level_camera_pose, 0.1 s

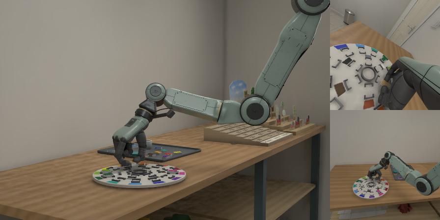R -117 336 1559, 0 100 1, -79 1 -61, 5, tips 23 39 128, 24 72 131, 8 54 75, -14 52 68. Base. Camera 364, 0 10 100, 100 0 0
R471584640500600501421501439005t500500500i500500500m500500500r500500500 B500500500

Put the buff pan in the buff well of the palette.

R470585636500600500424500435000t501506498i501494498m500500501
